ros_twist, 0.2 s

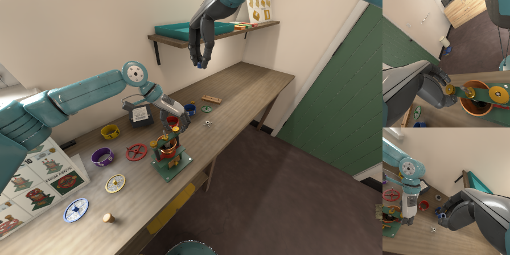R 537 -27 405, 0 0 -100, 87 50 0, 10, tips 15 34 124, 24 60 125, 6 59 125. L 511 61 176, 0 0 -100, 7 100 0, 37, tips 16 -21 124, 23 -73 125, 6 -73 125. Base. Head 0 45. Camera 166 0 523, 71 0 -71, 0 -100 0

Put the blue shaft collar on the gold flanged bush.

right_twist: {linear: {x: 0.000, y: 0.000, z: 0.000}, angular: {x: 0.00, y: 0.00, z: 0.00}}
right_gripper: {position: 0.000}
right_thumb: {thumb_x: 0.000, thumb_y: 0.000, thumb_z: 0.000}
right_index: {index_x: 0.000, index_y: 0.000, index_z: 0.000}
right_middle: {middle_x: 0.000, middle_y: 0.000, middle_z: 0.000}
left_twist: {linear: {x: 0.000, y: 0.000, z: 0.000}, angular: {x: 0.00, y: 0.00, z: 0.00}}
left_gripper: {position: 0.036}
left_thumb: {thumb_x: -0.001, thumb_y: -0.005, thumb_z: 0.001}
left_index: {index_x: 0.000, index_y: 0.000, index_z: 0.000}
left_middle: {middle_x: 0.003, middle_y: 0.011, middle_z: 0.000}
cmd_vel: {linear: {x: 0.000, y: 0.000}, angular: {z: 0.00}}
head: {pan: 0.00, tilt: 0.00}
